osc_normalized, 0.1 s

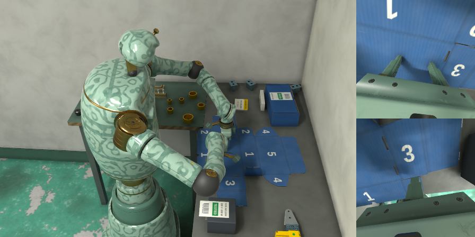R 386 -123 46, 0 0 -100, -6 -100 0, 0. L 459 125 15, 0 0 -100, 10 100 0, 70. Base. Camera 260 -1200 1222, -2 79 -61, 100 -2 -5

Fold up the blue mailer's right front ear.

[-0.053, -0.039, -0.050, 0.000, 0.000, 0.000, 1.00, 0.000, 0.000, 0.000, 0.000, 0.000, 0.000, -0.27, 0.000, 0.000, 0.000]
